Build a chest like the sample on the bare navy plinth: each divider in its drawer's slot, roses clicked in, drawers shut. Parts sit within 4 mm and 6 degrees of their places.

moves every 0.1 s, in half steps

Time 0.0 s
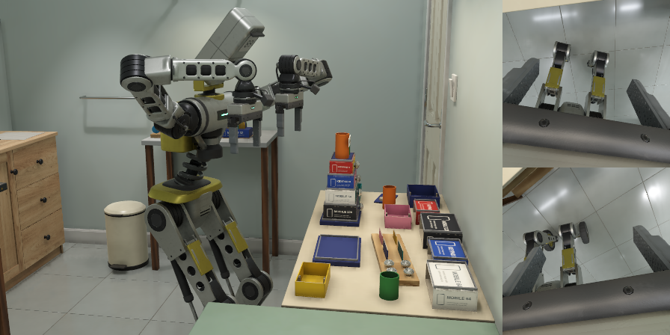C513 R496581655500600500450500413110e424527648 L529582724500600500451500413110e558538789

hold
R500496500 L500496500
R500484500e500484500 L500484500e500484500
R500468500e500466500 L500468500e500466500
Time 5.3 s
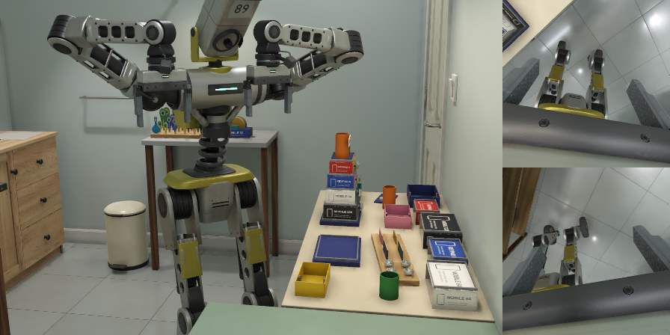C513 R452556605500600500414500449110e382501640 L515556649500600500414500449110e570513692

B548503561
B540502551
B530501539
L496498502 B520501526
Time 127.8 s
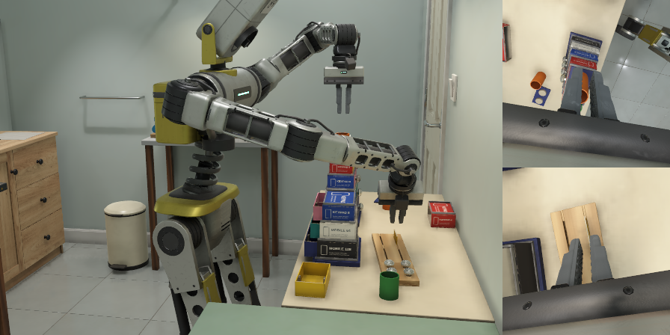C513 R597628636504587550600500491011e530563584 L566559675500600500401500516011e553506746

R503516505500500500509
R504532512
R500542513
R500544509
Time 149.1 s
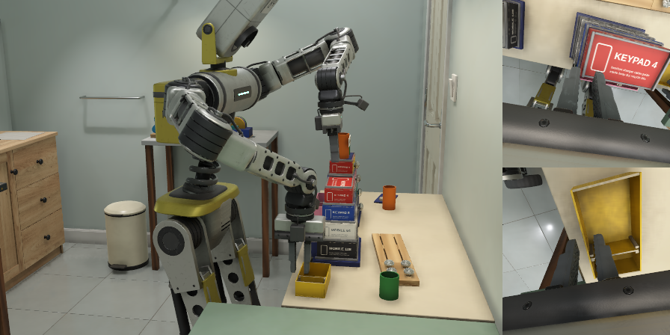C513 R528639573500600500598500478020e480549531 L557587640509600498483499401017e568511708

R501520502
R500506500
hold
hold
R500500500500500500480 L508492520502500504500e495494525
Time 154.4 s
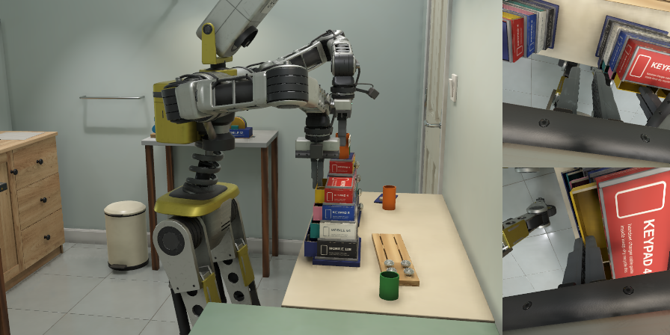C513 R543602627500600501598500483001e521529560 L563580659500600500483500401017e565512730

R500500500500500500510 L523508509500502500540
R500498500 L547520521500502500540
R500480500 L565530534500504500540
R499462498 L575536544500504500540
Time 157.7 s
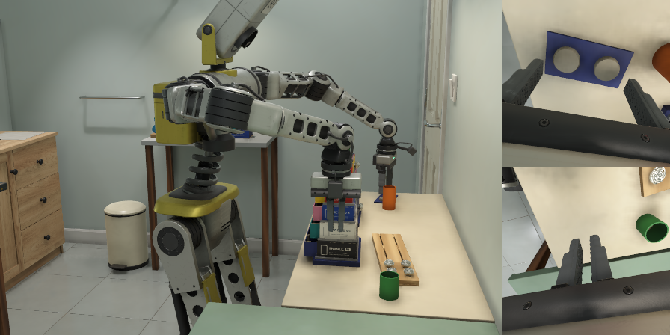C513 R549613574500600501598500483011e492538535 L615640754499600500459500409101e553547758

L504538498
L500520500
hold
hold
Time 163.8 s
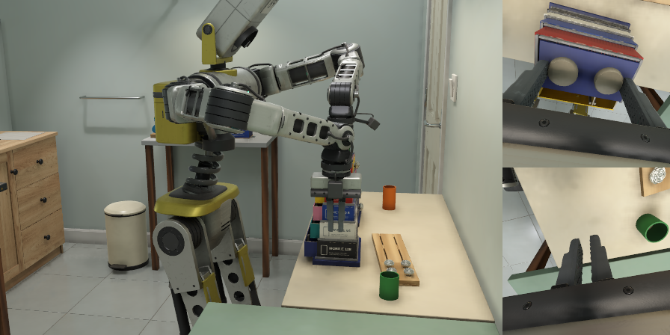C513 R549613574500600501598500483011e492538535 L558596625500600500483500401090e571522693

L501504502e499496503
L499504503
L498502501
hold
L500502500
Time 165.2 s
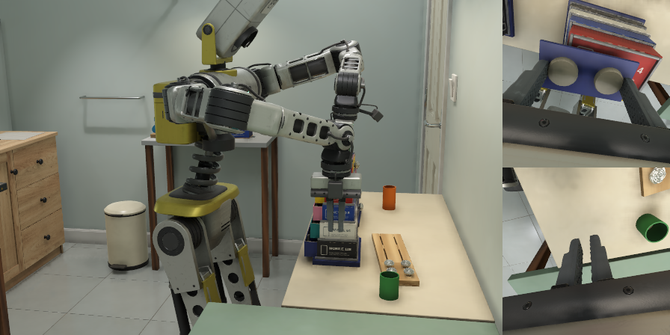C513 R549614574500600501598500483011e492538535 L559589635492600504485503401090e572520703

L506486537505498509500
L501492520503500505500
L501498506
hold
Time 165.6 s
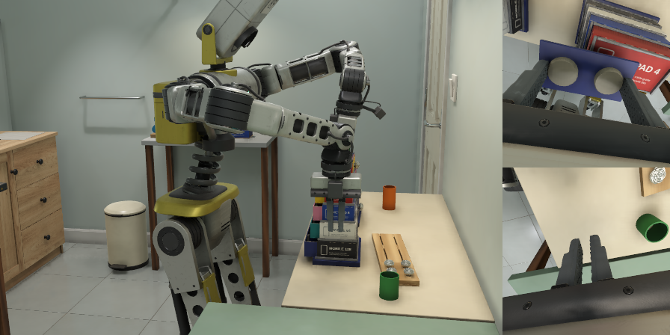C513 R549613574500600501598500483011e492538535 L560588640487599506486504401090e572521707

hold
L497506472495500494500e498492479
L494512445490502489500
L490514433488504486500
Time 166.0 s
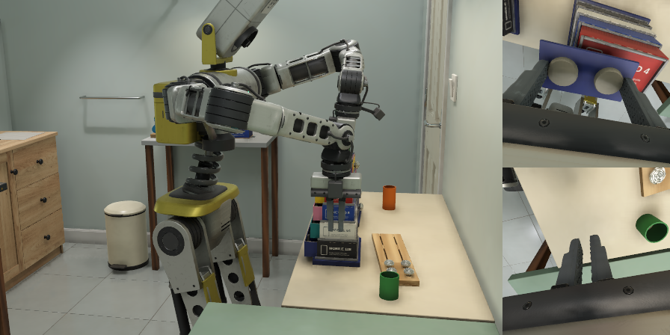C513 R549613574500600501598500483011e492538535 L559589634491600503485501401090e571520703

L489514436485504485500
L489516458490502489500
L492520481495500494500
L497520495
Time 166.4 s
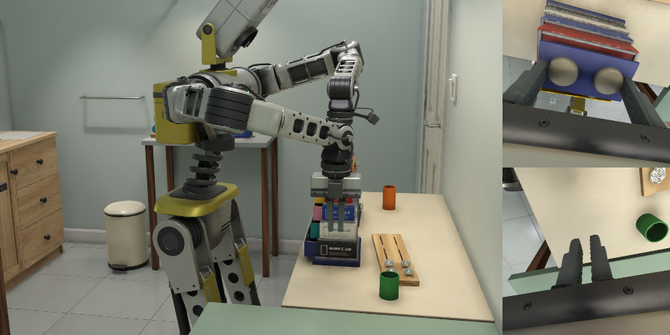C513 R549613574500600501598500483011e492538535 L557593624499600496483496401090e571521696

L500516500
L504510503
L505504504
hold
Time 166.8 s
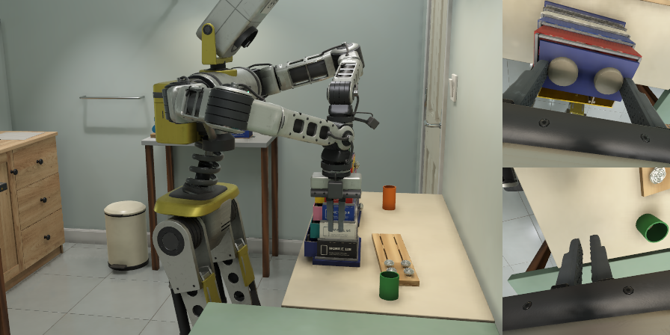C513 R549614574500600501598500483011e492538535 L557595625499600495483495401090e571522696

L503500501504500500500
L503502501506500499500
L500504500508500498500
L500504500
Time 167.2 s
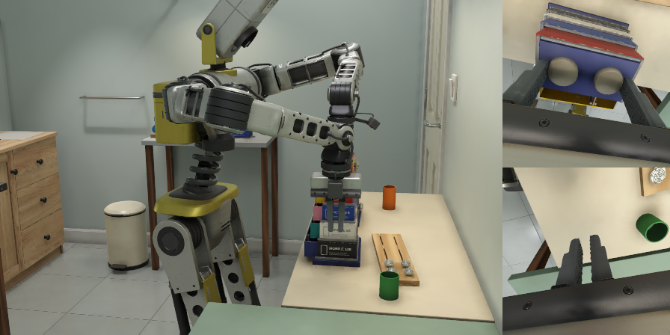C513 R549614574500600501598500483011e492538535 L558596625500600499483499401090e571522694

L499504498
L499504498
L497504499
hold
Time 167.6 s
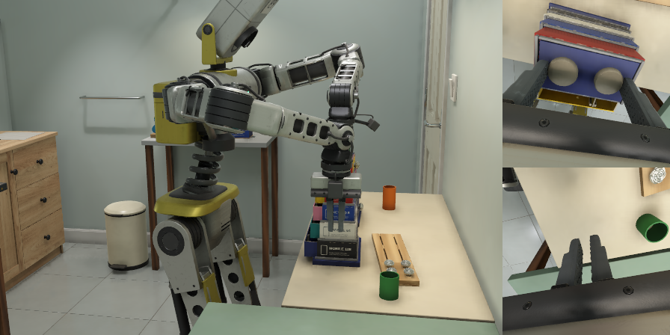C513 R549613574500600501598500483011e492538535 L558596625500600500483500401090e571522693

hold
hold
L501486502501500502500
L502472504e496482505
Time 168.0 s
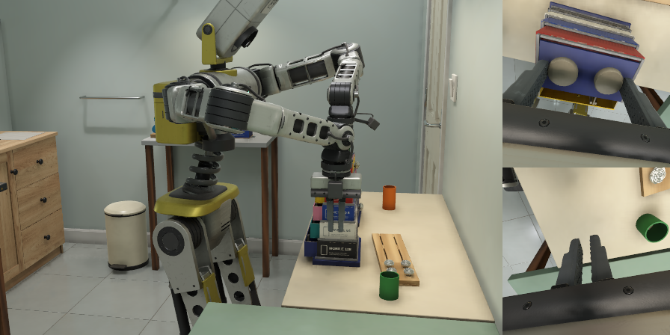C513 R549614574500600501598500483011e492538535 L558595625500600500483500401090e571522693

L503472514503500505500
L503480532505498509500
L507482548507496512500
L509482556508496516500
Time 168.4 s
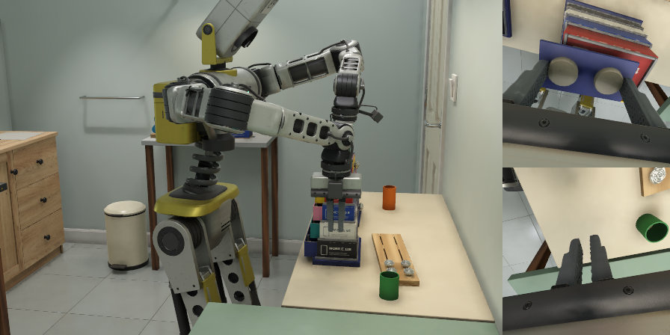C513 R549614574500600501598500483011e492538535 L559590633492600504485503401090e571520699

L506484551506498515500
L504488538503498510500
L502492521503500505500
hold
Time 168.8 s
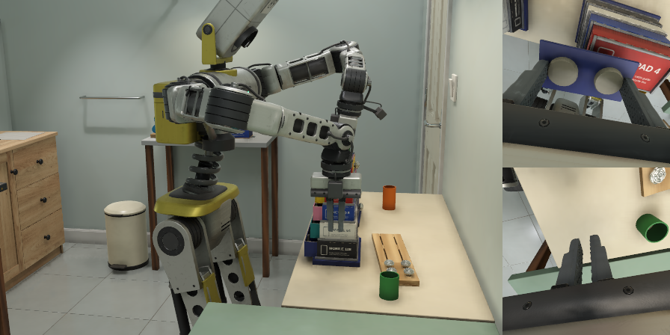C513 R549613574500600501598500483011e492538535 L560587640485599506485504401090e572521707

hold
hold
L490506476501500493500
L479512452499502485500e494484445
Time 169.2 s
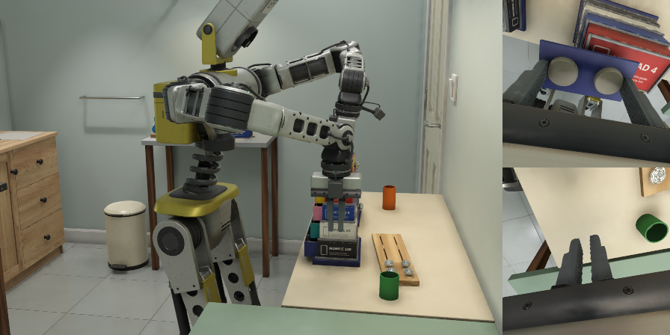C513 R549613575500600501598500483011e492538535 L558588636489599507485505401090e572520705

L484514439499504480500
L494514437497504481500
L500518457498502488500
L503522480499502494500
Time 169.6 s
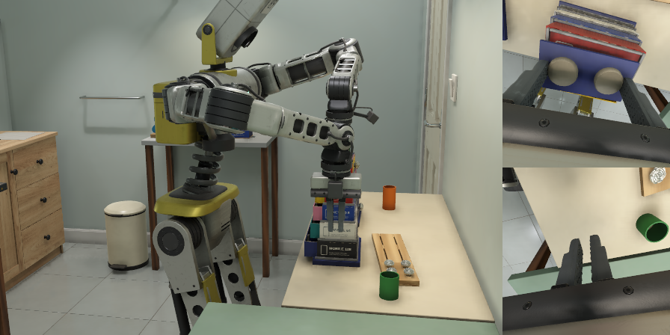C513 R549614574500600501598500483011e492538535 L557592626501600506484506402090e570519691

L503520494
L502516499
L502508499
L503502496
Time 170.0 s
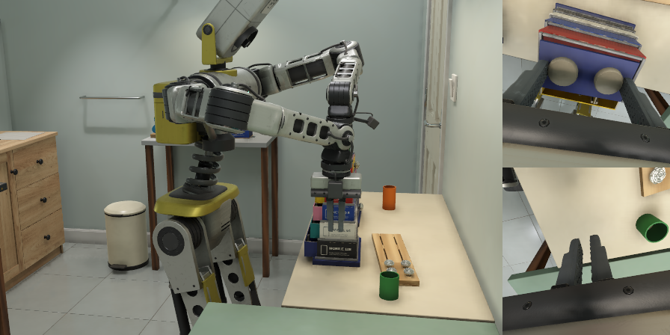C513 R549613574500600501598500483011e492538535 L557595625501600505483505402090e570521690

L503500496498500501500
L501502497496500502500
L502504499494500501500
L500504500492500502500
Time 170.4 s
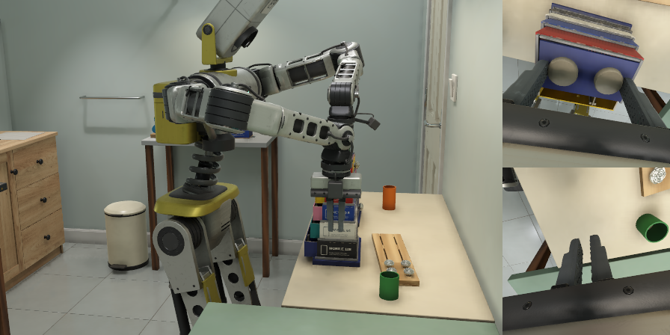C513 R549613574500600501598500483011e492538535 L558596624500600502483502401090e570521691

L500504500
L499504503
L500504500
L500504500
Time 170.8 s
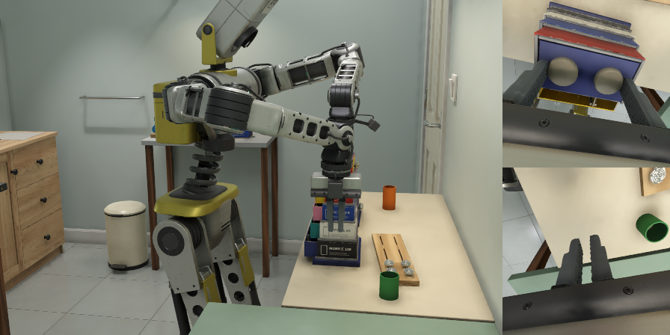C513 R549613574500600501598500483011e492538535 L558596625500600501483501401090e571522692

hold
hold
R514514513504492500520 L498500501500500500510
R532530526509482500500 L499498503500500500506
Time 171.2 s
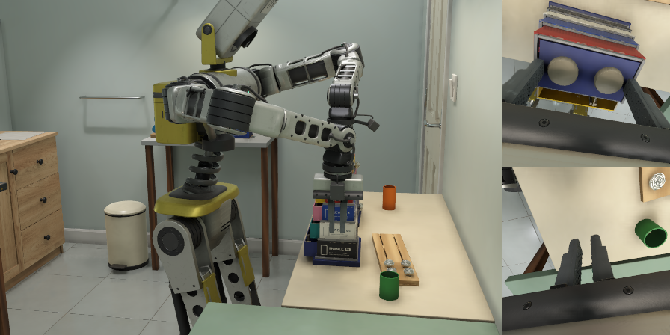C513 R551616576500600503599500487028e493539535 L557596625500600500483500401098e571522693

R554536526513476500500 L501480502
R568532518517472498500e549524529 L502456504
R574526511518468500500 L507434517e492460527
R573520509518468500500 L514422536e492458545
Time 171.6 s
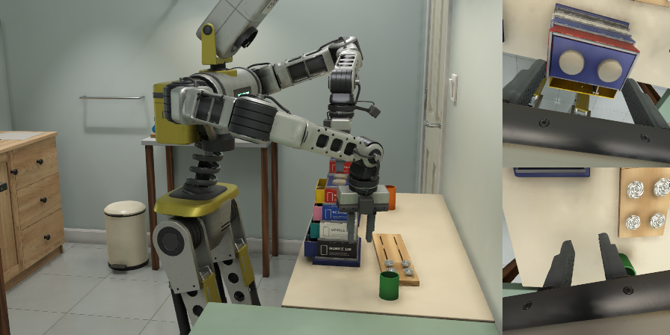C513 R565622580498599515600501509031e503544541 L559586627500600500483500401096e570517696

R574516516519468501500 L518416547e492464558
R573514523517468502500 L519414553500500500500e488466563
R564514536515468503500 L519414553
R552518547515470503500 L519418549
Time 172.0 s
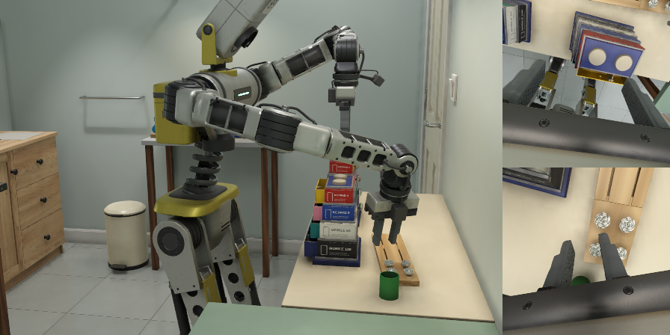C513 R580626586490596527595501532031e516551554 L563567639500600500483500401096e568510709

R532524544513476502500 L515432537
R514528531508484503500 L509452527
R506518515504492500500 L505476513
R502508504
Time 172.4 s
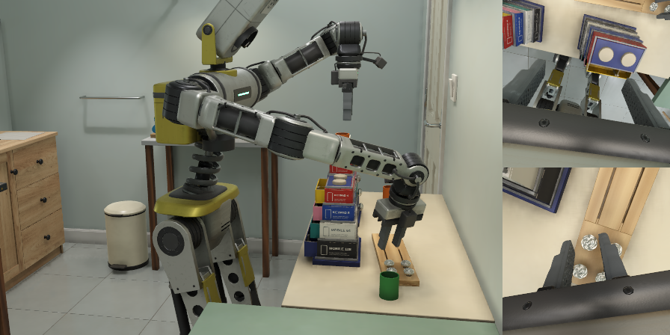C513 R583630592486594532591500542031e523557565 L565558643500600500483500401096e566507715

R501502497500500500500 L500500500
hold
hold
R500524500
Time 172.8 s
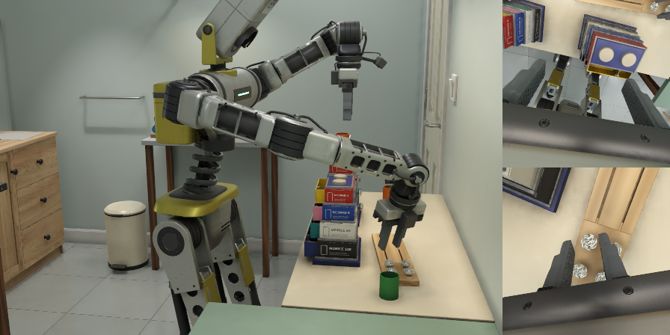C513 R583631592486594532591500542031e523558565 L565558644500600500483500401096e566507715

R502546499
R500552500
R500544500
R500526500
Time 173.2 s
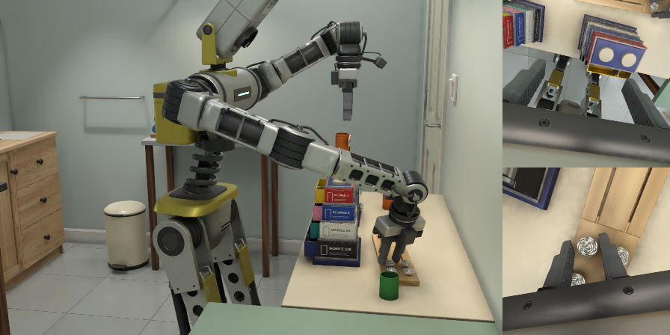C513 R583640592485594532591500542031e524564570 L565558643500600500483500401096e566507715

hold
R502500499
hold
hold
R500500500500500500469 L508492520
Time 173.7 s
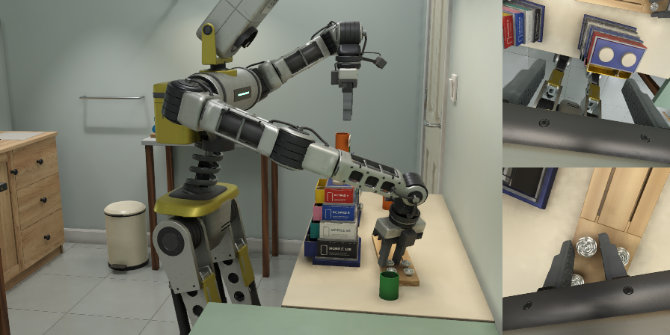C513 R583641592486594532591500542031e524564571 L565558643500600500483500401096e566507715

R500498500 L516482544
R501482502 L525474564e486498559
R501462502496500497500 L526470572
R505444504493498490500e492454459 L522474563
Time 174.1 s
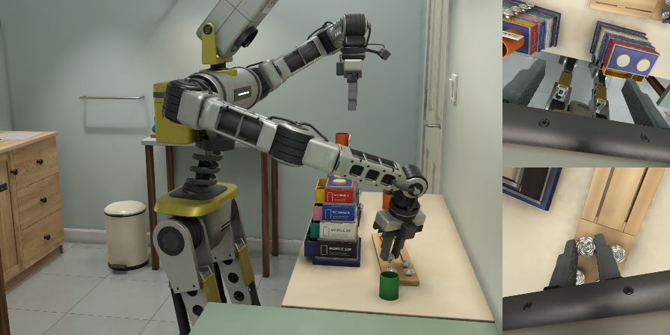C513 R584636592487595530591499542022e523562568 L570552658500600500483500401096e563507727

R508432511487496484500 L517482545
R508420520483494477500 L510490524
R508414528482492474500
R501414529481490472500e491430473
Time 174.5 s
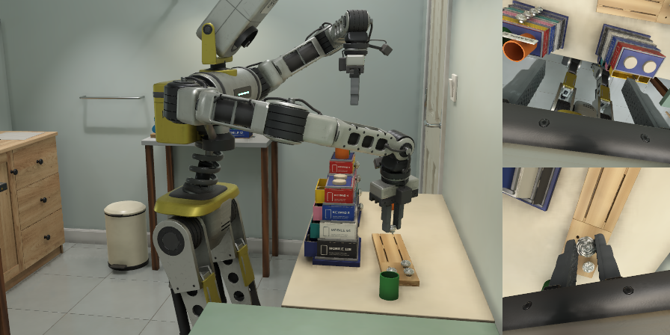C513 R585620596501598519588490547022e520548559 L572550662500600500483500401096e562508732

R494418528481488472500e485432476
R484422526483488473500e482436478
R478422523483488473500
R472426519485486472500
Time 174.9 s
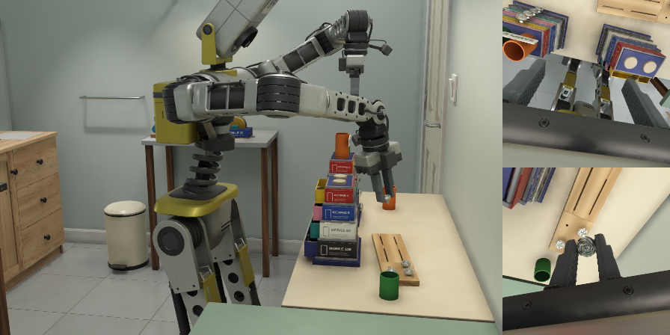C513 R583603602521598506580479556022e516534554 L572550662500600500483500401096e562508732

R468424517485486472500
R462424513485486472500
R457426513486486473500
R465440516489488479500
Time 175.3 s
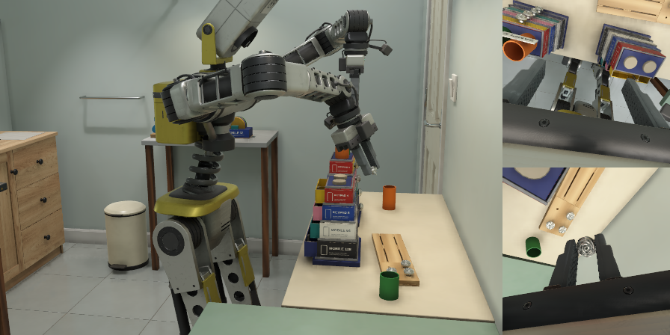C513 R574584605544590498566469568022e509523549 L572550662500600500483500401096e562508732

R476456515493490486500
R489478508e491480500
R497494504
R501500502500500500500
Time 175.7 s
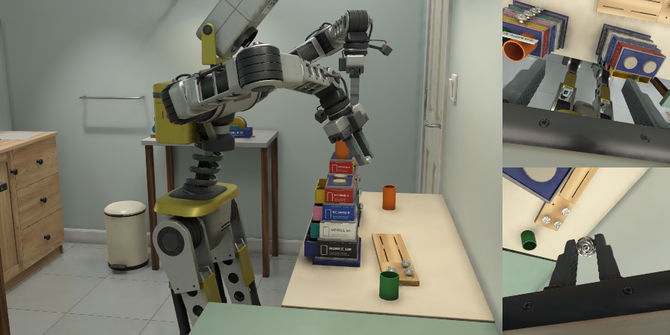C513 R571580607548588497563468571022e507519548 L572550662500600500483500401096e562508732

hold
hold
B500500501
B500500509
B500500524
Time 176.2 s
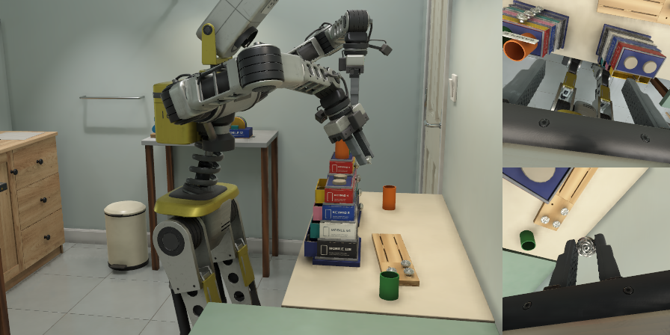C513 R572580608548588498562468571022e508519549 L572550663500600500484500401096e561508733

L499500503 B500500541
L500500504 B500500555
R502500504 B500500563
L499500503 B500500566
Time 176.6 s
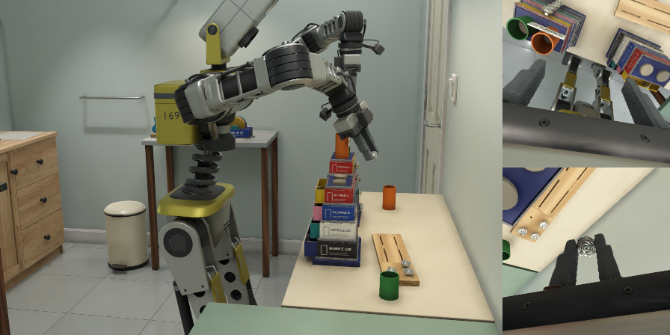C513 R578580622548588504552468579022e525519556 L570550676500600500497500400096e548508747

B500500564
B500500557
R499500498 B500500546
L501500497 B500500530
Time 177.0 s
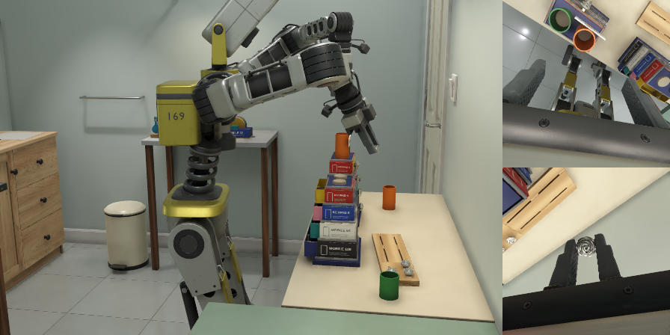C513 R583580643547588512537468587022e542519568 L565550695500600500515500401096e532509759

B500500512
R500500496 B496500494
L501500497 B489500476
L498500496 B481501459
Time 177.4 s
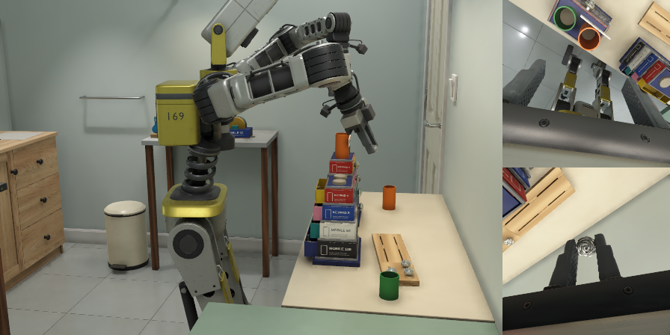C513 R582580645546588513535468588022e539519567 L564551697500600500517500402096e531508759

R496498497 B475501446
L499500498 B471502438
B470502434
R498500501 B471502436
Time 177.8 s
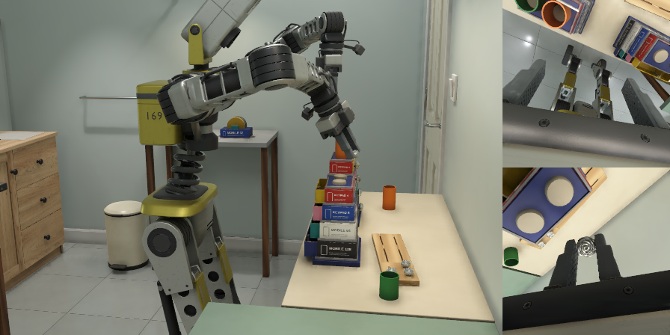C513 R564580624548588505551468579022e509519557 L556551679500600500498500400096e536508747

B474501444
L500500500 B479501456
B487500471
B495500488
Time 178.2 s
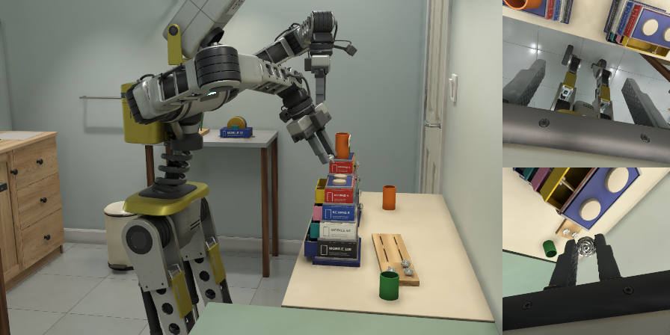C513 R549580612549587498562467571022e485519553 L548550667500600500484500401096e538508737

R505502502 L504500503
hold
hold
hold
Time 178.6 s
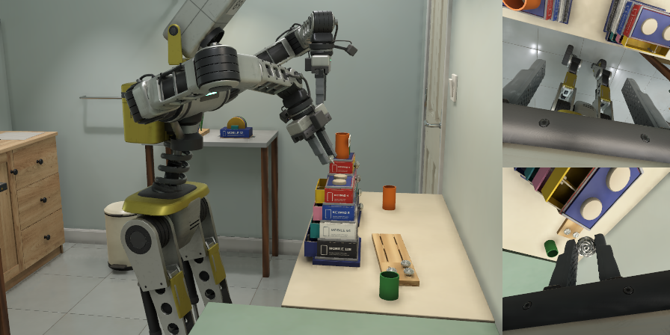C513 R549580612548588498562468571022e485519553 L549550667500600500484500401096e538508737

hold
R500500500
hold
hold
R508482516496498493500 L509524491500500500460
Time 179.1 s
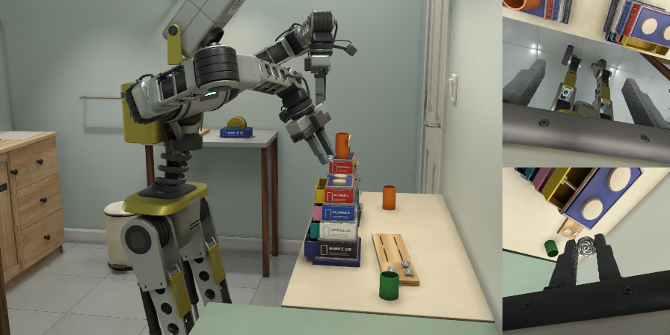C513 R549580612549587497562468571022e485519553 L549551667500600500484500401096e538508737

R514468531492496484500 L517548480500500500460
R511470542490496481500 L525568466500500500460
R501486545490494481500 L532578454500500500460
R486512539488492477500 L535580441500500500460
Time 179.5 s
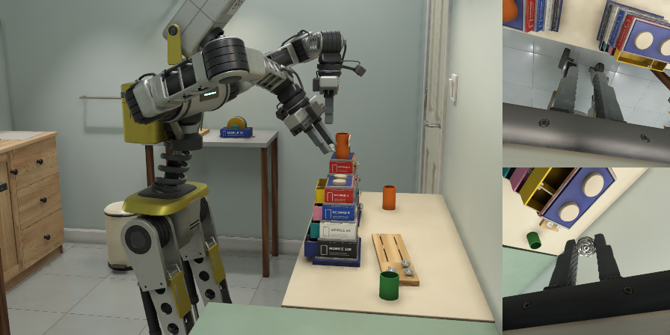C513 R550575621561579493554465577022e489515559 L555566659499600501484500401011e543513731

R476534531486492473500 L533576433499502498479e525522435
R466548522484490470500 L528570424
R464552517482490469500 L521566419
R464554514482488471500 L509564418
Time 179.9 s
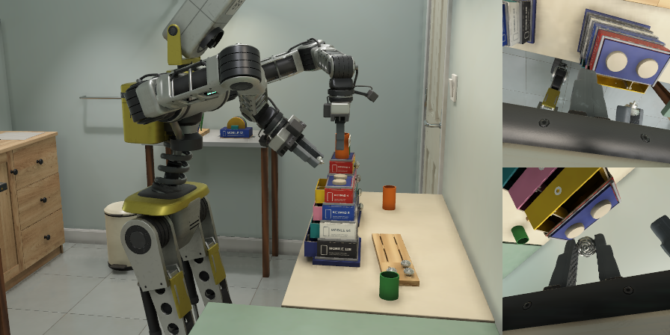C513 R543586626578562489540465585022e496519565 L560582642500600501483501401000e548519715

R464554514482488471500 L498560422
R463556511482486471500 L491552444
R463556511482486471500e541558562 L490542469
R470552511484488474500 L494524489
